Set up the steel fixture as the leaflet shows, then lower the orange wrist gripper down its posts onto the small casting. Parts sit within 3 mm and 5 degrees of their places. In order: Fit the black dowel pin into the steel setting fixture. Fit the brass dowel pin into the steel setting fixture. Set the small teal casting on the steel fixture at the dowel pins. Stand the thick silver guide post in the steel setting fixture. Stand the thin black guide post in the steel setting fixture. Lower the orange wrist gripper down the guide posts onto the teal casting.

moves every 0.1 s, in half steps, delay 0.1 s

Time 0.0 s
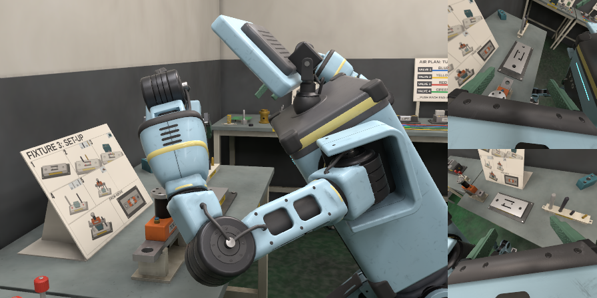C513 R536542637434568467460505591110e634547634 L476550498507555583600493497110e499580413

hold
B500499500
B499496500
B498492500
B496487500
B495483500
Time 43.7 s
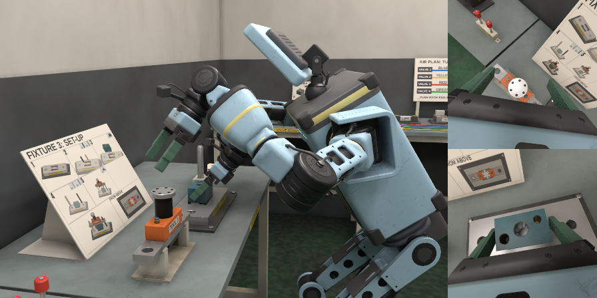C513 R481610578434574514521500598105e508553646 L461563489442579480467500595110e542566463

R520464498
R505454517
R491448540
R488452566499500498500
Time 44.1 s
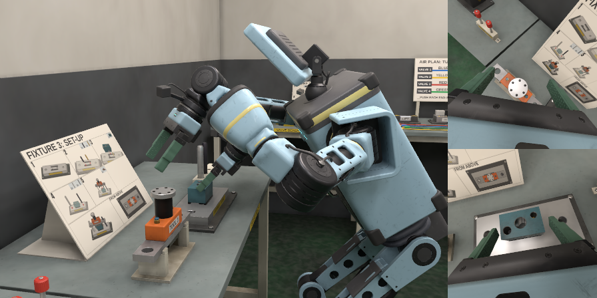C513 R485602579434574514521500598105e509548647 L461563489442579480467500595110e542566463

R494460585499500496489
R500470598500500494500
R504474599500500494479e514482602
R507478600498502494500e521484600
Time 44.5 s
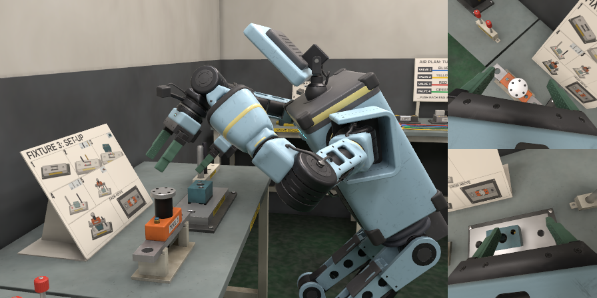C513 R484592598436576513521500598087e510543671 L461563489442579480467500595110e542566463

R509480600499502496483e528488600
R507482600500500494500
R507482600500500494484
R505484601498502494500
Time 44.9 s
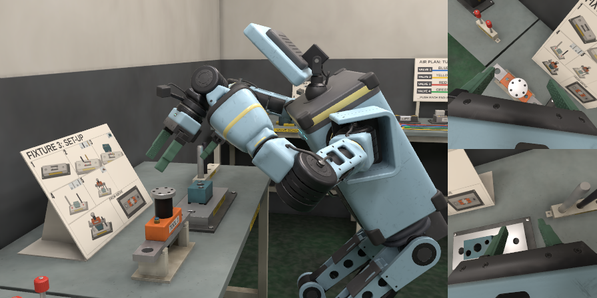C513 R485588617439578513521500598063e515541688 L461563489442579480467500595110e542566463

R504486599499502496500
R503490593501502496500e557506587
R498494584501500496500e557506573
R493500569
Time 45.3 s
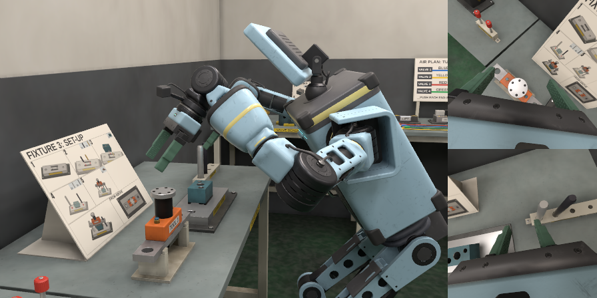C513 R486585638441580513522501598048e526543708 L461563489442579480467500595110e542566463

R491506553
R489510533
R490512515
R493508504
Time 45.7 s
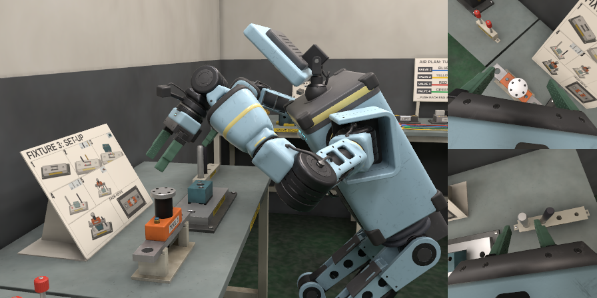C513 R484586650442581513522500598048e534546718 L461563489442579480467500595110e542566463

hold
R500500500
hold
R498504501
R490518503
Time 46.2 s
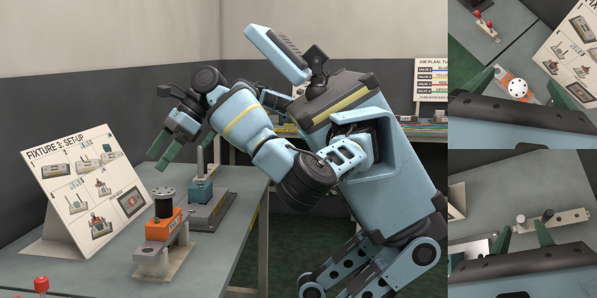C513 R483587651442580513522500598048e534547719 L461563489442579480467500595110e542566463

R480532504499502498500
R475540506
R475540506
R479530506
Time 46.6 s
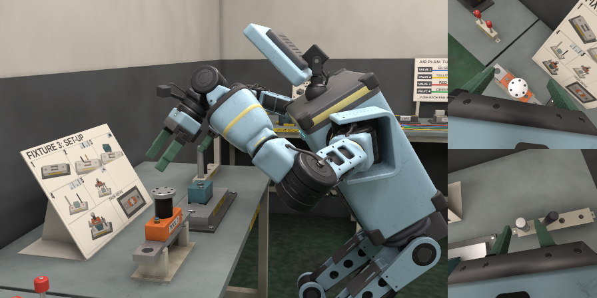C513 R479593651443581513523500597048e533550719 L461563489442579480467500595110e542566463

R487520504
R494510502
hold
hold
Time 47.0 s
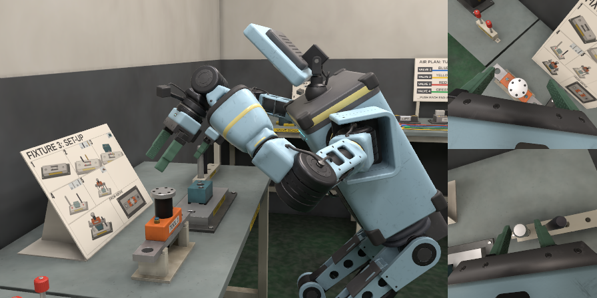C513 R476598652443581513523500597048e533553719 L461563489442579480467500595110e542566463

R500500500500500500464
hold
hold
hold
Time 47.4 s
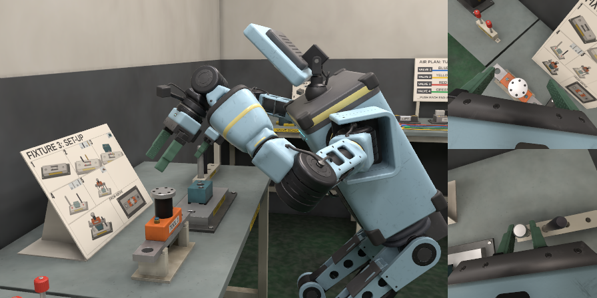C513 R476598652443581513522500597024e533553719 L461563489442579480467500595110e542566463

hold
hold
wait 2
R500482500e501482498
R499466498
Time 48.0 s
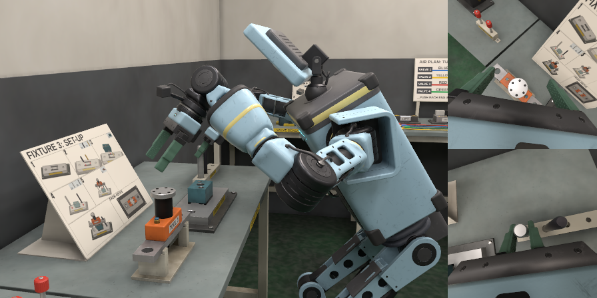C513 R476597652443581513522501597024e533552719 L461563489442579480467500595110e542566463

R499456490
R499460477
R498460451501498502500
R497462421501494502500
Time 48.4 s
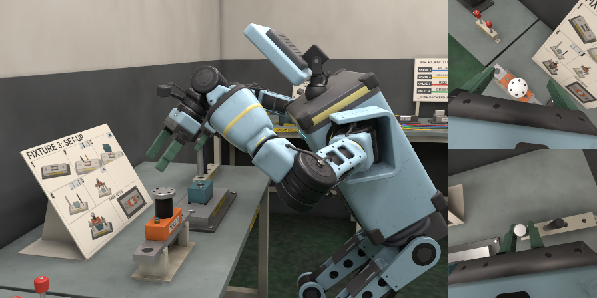C513 R476589647443581513522500598024e530547714 L461563489442579480467500595110e542566463

R496462403500490500500e450472429
R496464397500486500500e454468424
R496464395499484502500e460470422
R498468394499482502500e465478423
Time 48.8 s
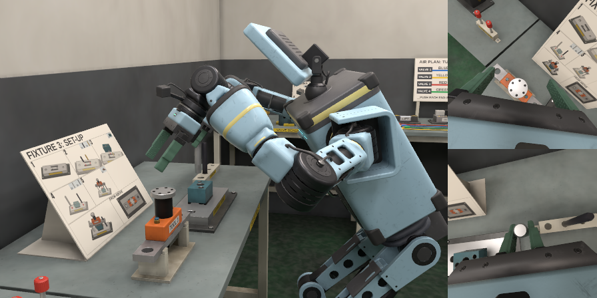C513 R475582625442581507513500599024e520541698 L461563489442579480467500594110e542566463

R498466394500482500500e470474421
R498466394500482500500
R496468395501480502500
R498470394500480500500
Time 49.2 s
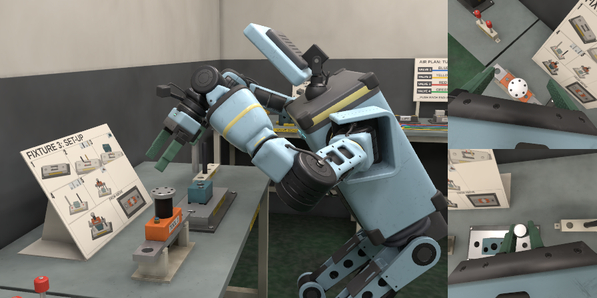C513 R474575603441581500499500600024e514537680 L461563489442579480467500594110e542566463

R497472392498480501500
R497478392498482501500
R499486392499482502500e496490416
R501494391501480502500e500494415
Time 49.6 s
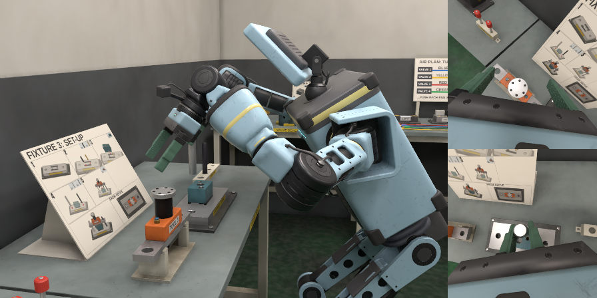C513 R474571582443581492487500599024e512535666 L461563489442579480467500594110e542566463

R502508393501480502500e501504414
R503522399498482501500
R503540413498486501500
R503552432500490500500
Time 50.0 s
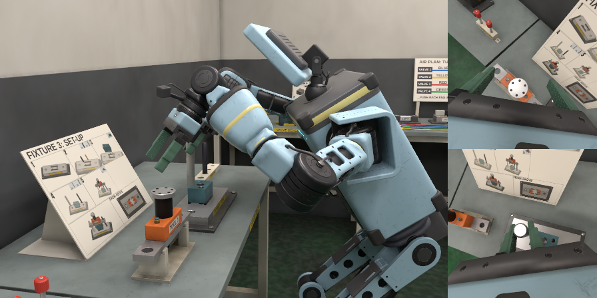C513 R475574560444581484473501596024e512536648 L461563489442579480467500594110e542566463

R500558458
R502552479
R500540494499498502500
R502526499
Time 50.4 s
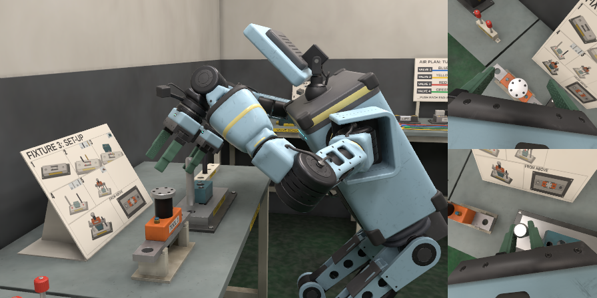C513 R475586551444581482470500596024e511543638 L461563489442579480467500595110e542566463

R501512502500500500500
hold
hold
hold
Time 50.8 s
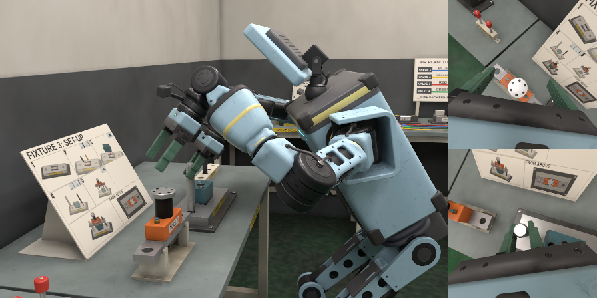C513 R475589551444581482470501595024e511545639 L461563489442579480467500595110e542566463

hold
R500498500
R500502500
R500506500
R502506499
R502506499
R502508499
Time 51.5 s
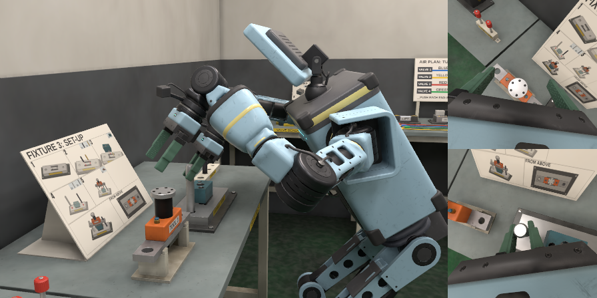C513 R475591551444581482470501595024e511546639 L461563489442579480467500595110e542566463

R501508502
R499508502500502500500
R499508502
R501508502
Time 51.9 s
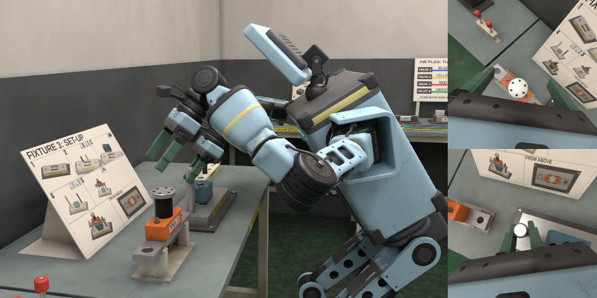C513 R475593551445581481470502596024e510547639 L461563489442579480467500595110e542566463

R501508502
R501508502
R501508502
R501508502
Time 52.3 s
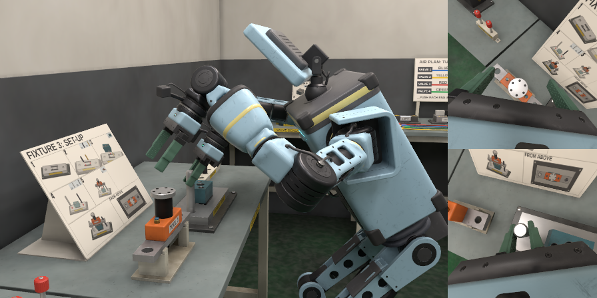C513 R475595551444581482471502596024e510548639 L461563489442579480467500595110e542566463

R501508502
R501506502
hold
hold
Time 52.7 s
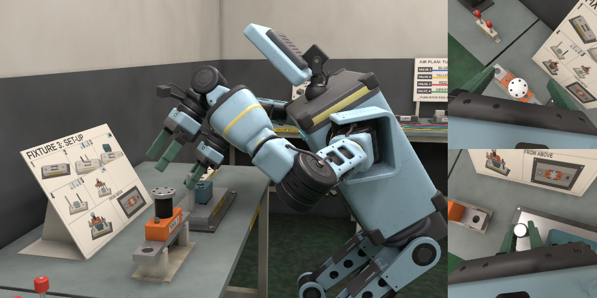C513 R475597551444581481471502596024e510549639 L461563489442579480467500595110e542566463

R500498500500500500500
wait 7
R500500500500500500521
hold
hold
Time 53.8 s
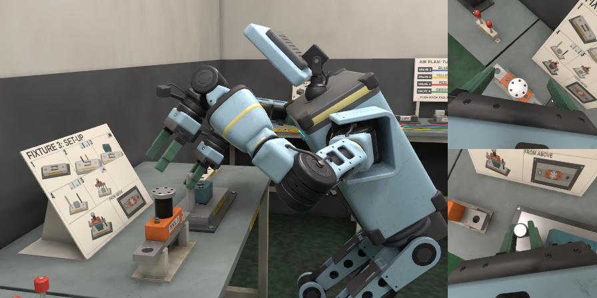C513 R475597551444581481471502596028e510549639 L461563489442579480467500595110e542566463

hold
hold
hold
R512488505
R524478512502500499500
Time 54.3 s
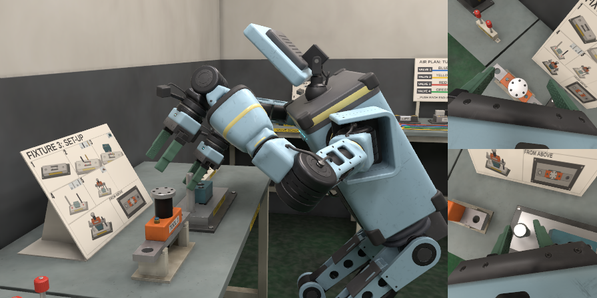C513 R475596551444581481471502596045e510548639 L461563489442579480467500595110e542566463

R541474532
R550476554500502500500
R542478577500504500500
R529484596502506499500
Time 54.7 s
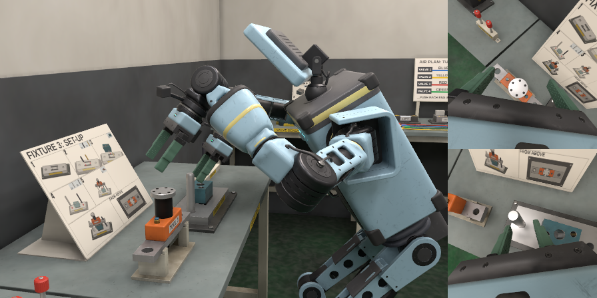C513 R483591558444581482471501596045e510545645 L461563489442579480467500595110e542566463

R517488606501510498500
R507488607499512498500e506484596
R501488608501512498500
R499490609501512498500
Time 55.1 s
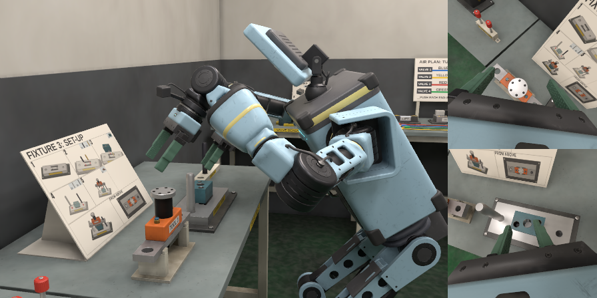C513 R487588582443581486478501597045e510541669 L461563489442579480467500595110e542566463

R497490609501512498500
R495490610501512498500
R497490607501512498500
R498490607501512498500e540502592
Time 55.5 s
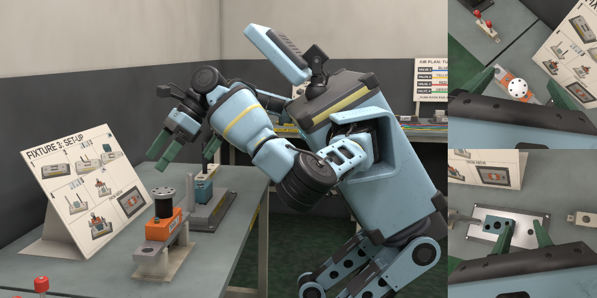C513 R486586605443582491486501599045e515542690 L461563489442579480467500595110e542566463

R501490608502512499500e548500592
R503492608502512499500e554504590
R505492607501512498500e559508587
R507492607501512498500e564512583
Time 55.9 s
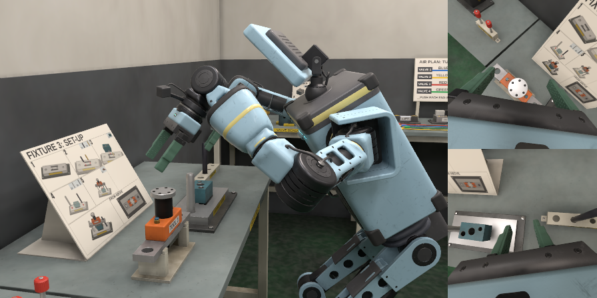C513 R486584626443582496494501600045e524543705 L461563489442579480467500595110e542567463

R509494608501510498500e572516579
R509496606501510498500e577518577
R509500600500508500500
R506506590500506500500
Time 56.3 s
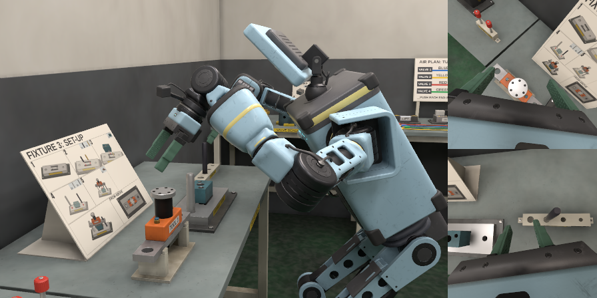C513 R488582651444583501502500600045e543548726 L461563489442579480467500595110e542566463

R500512571
R495516554502502499500
R493518533
R492516515
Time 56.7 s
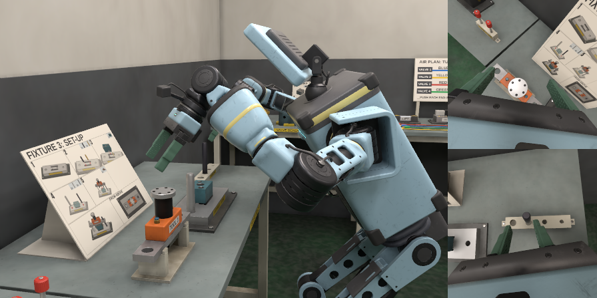C513 R488585666444583503504500600045e553552733 L461563489442579480467500595110e542566463

R493510504
hold
R500500500
hold
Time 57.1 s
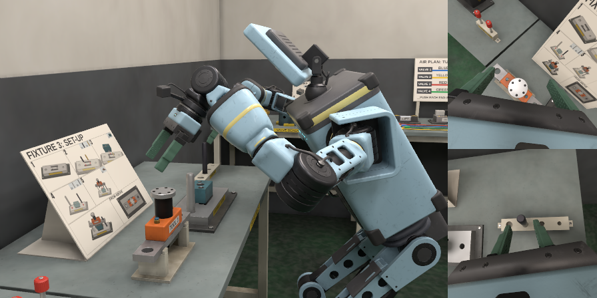C513 R486587667444583503504500600045e553553733 L461563489442579480467500595110e542566463

R498502501
R490516501
R479532500
R473542500
R473542502
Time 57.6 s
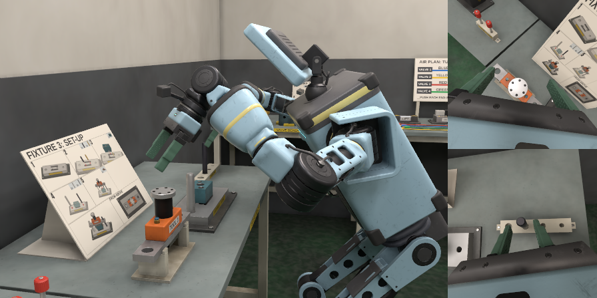C513 R483593667444583503505500600045e552555732 L461563489442579480467500595110e542566463

R479532500
R485520500
R494510500
R498504501
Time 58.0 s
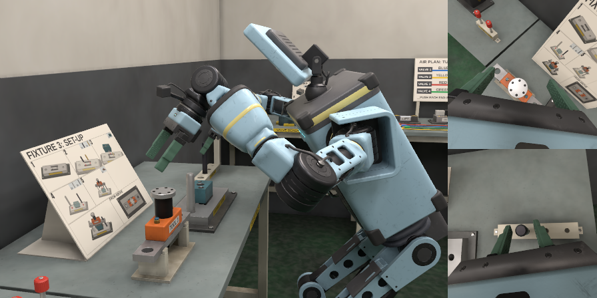C513 R479597667444583503504500600045e550557732 L461563489442579480467500595110e542566463

hold
R500500500500500500464
hold
hold
hold
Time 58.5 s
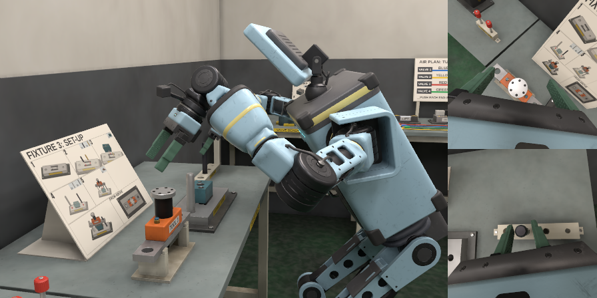C513 R479598667444583503504500600022e550557732 L461563489442579480467500595110e542566463

hold
hold
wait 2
R501482502e502486499 Le500502500
R500464500
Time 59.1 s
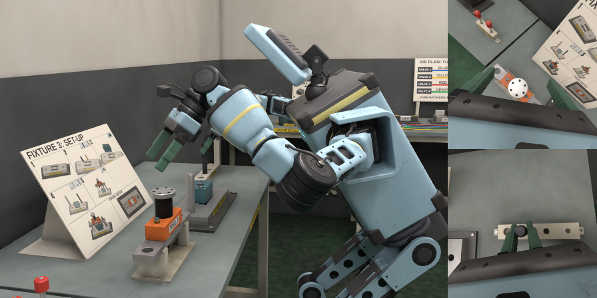C513 R479598667444583502504500600019e550557732 L461563489442579480467500595110e542566463

R501456489500502500500
R503460476500500500500
R505466446500496500500
R509474418500490500500
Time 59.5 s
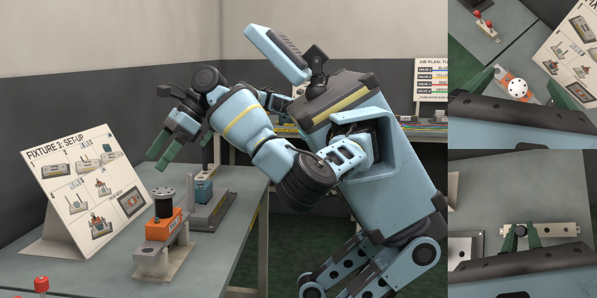C513 R480589663445583502505500600019e548554730 L461563489442579480467500595110e542566463

R510480399498484501500e440474451
R510484393498480501500e440472447
R510486393498480501500e441474442
R511490390498478501500e441480434
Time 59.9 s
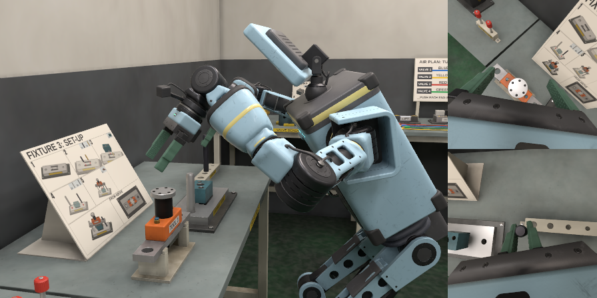C513 R482585639445583494491501600019e532547717 L461563489442579480467500594110e542566463

R511492390498478501500e444482431
R512496392500478500500
R512500400500482500500
R509504412498486501500
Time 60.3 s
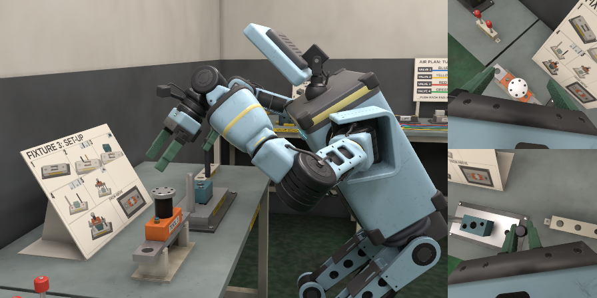C513 R485585616447583486475501597019e521544701 L461563489442579480467500594110e542566463

R507508427498490501500
R506512444500494500500e477494452
R504512465
R503510482
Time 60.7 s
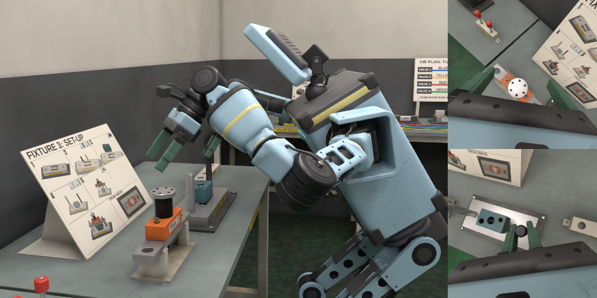C513 R486587604448583483471502596019e516544692 L461563489442579480467500594110e542566463

R502508493
hold
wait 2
R500500500
R500502500498498501500
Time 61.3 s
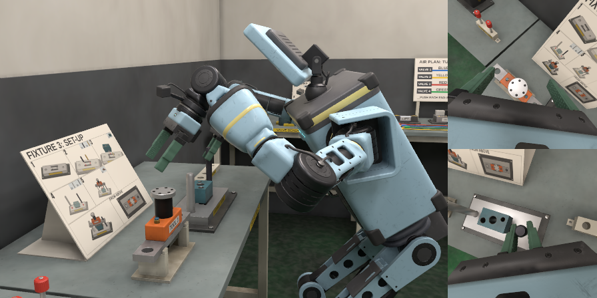C513 R486589602448583482471502596019e515544690 L461563489442579480467500595110e542566463

R500506500
R500508500
R502508499
R502508499
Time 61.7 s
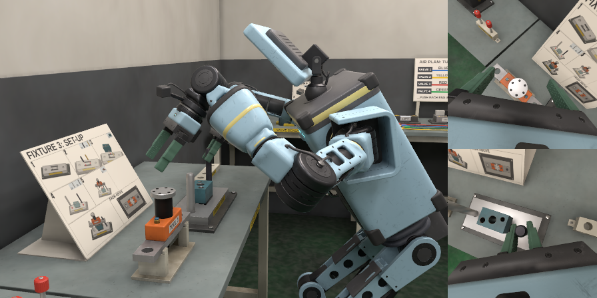C513 R486590602448583481470502595019e515546690 L461563489442579480467500595110e542566463

R500510500
R500510500
R500508500
R502508499
